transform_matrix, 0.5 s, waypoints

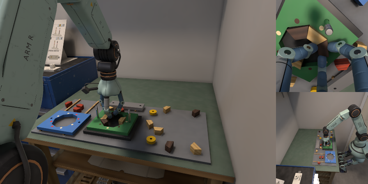R 426 37 52, -3 3 -100, 99 14 -3, 19, tips 0 -17 147, 17 10 146, -14 8 146. Base. Camera -138 -256 417, 87 27 -41, 28 -96 -4
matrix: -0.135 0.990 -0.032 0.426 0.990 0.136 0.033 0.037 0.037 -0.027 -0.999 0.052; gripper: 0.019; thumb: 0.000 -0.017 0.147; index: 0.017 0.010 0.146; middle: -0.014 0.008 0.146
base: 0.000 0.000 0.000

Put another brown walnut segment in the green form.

matrix: -0.134 0.990 -0.033 0.426 0.990 0.135 0.032 0.037 0.036 -0.029 -0.999 0.051; gripper: 0.028; thumb: 0.000 -0.022 0.147; index: 0.021 0.012 0.146; middle: -0.018 0.011 0.146
